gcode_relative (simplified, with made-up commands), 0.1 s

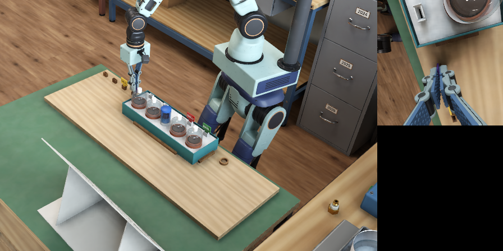R 438 -124 65, 0 0 -100, 97 23 0, 2. Base. Camera 1220 1326 1230, -46 -63 -63, -84 53 9

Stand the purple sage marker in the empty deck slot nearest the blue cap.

G91 G1 X-0.1 Y0.0 Z8.5 A0.0 B0.0 C0.0 S0.0
